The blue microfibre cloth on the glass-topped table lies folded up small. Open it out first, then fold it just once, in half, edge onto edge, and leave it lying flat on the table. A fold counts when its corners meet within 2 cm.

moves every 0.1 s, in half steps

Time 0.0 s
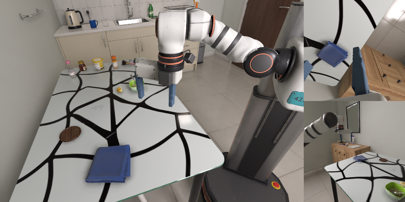C537 R515574344500600500588500453096e545527405

R503498499
R503494499
R501484498e498488499
R501470498e496476500
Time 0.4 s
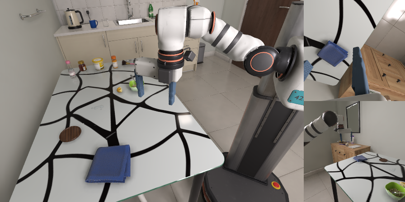C537 R515571344500600500588500453096e545526405

R501458498e500458500
R503448499e511440496
R503454497e506450496
R503458497e501458498
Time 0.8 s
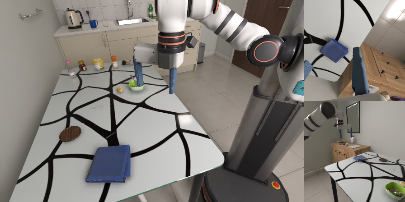C537 R515561344500600500588500453096e546514405

R501462498e496466500
R501460498e497464501
R501460498e497464501
R503458499e497464501
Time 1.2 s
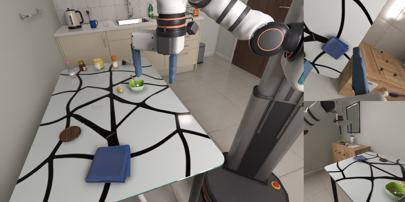C537 R515553344500600500588500453096e546506405

R503458499e497462501
R501460498e496466500
R501464498e492474503
R503474499e487488505
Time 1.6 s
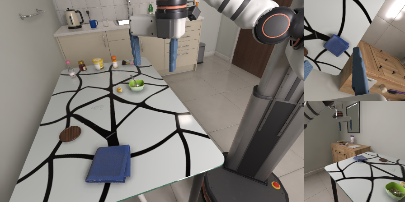C537 R515544344500600500588500453096e546498405

R503488497e489498504
hold
R501498498
hold
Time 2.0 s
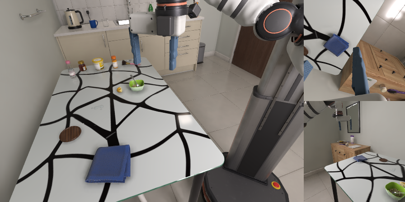C537 R515544344500600500588500453096e545497405

hold
hold
R499498497499500502500
R486500492495500502500
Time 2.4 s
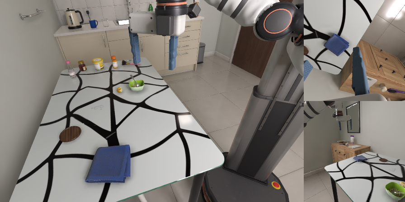C537 R514544344499600499588500453096e545497405

R467502485487502505500
R446506478480504506500
R427512473474506508500
R412518471471508511500
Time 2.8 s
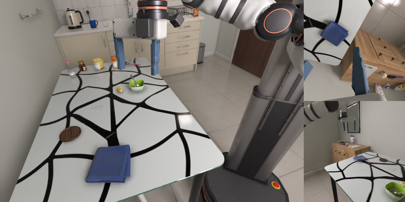C537 R501546339495598483587496450096e541505405

R402528473469512514500
R395544478471516515500e471606478
R394566482474518512500e480604471
R398586488480520511500e489608462
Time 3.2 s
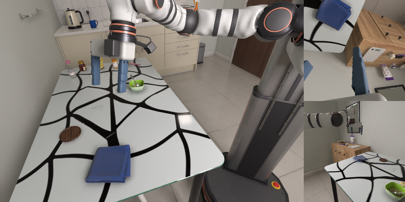C537 R481555336485593466582493443096e535526401

R412606490487520509500
R433622491494520508500
R456632491501516507500
R476636489507512503500
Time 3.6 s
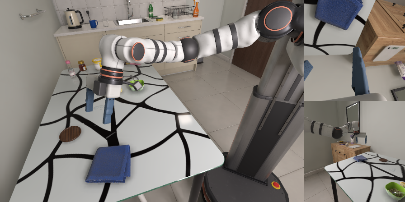C537 R464585335476590464574493433096e535548390

R498630486511508501500
R513618482511504501500
R521600483513500501500
R524578487512500499500
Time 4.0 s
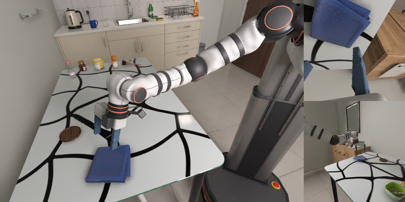C537 R467610331476593472573498431096e540562378

R520552489509500500500
R514526493
R507510499
R504500502500500500500
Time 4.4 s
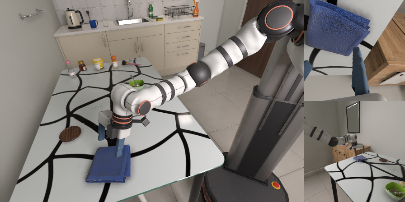C537 R469615330476594475573500431096e543565375

hold
hold
R503498499
R503498499500500500483
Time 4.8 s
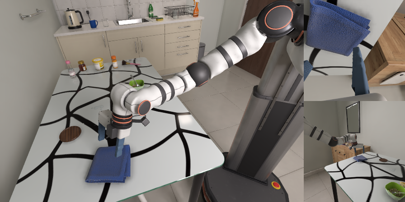C537 R469615330477594475573500431096e543565375

R504514500
R504536500500498500462
R504554500
R504564500500500500482
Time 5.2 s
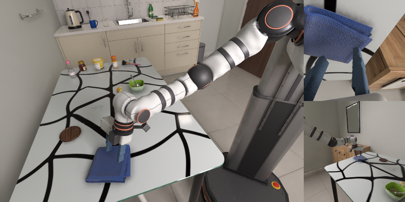C537 R469624330477594475574499432055e544566372

R502560501
R502548501
R503538499
R502532501
